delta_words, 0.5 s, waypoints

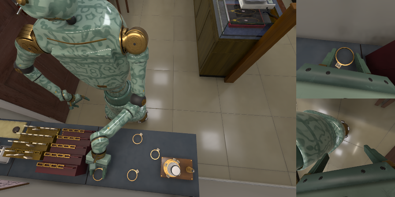R -634 1104 448, 24 97 8, -87 25 -43, 110. L -291 784 -82, -18 64 -75, -97 0 23, 58. Base. Camera 1650, -3 92 40, 100 4 0

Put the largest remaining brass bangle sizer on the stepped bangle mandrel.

R right 0 L right 5 up 16 tipaway 0 close 6 B500500500
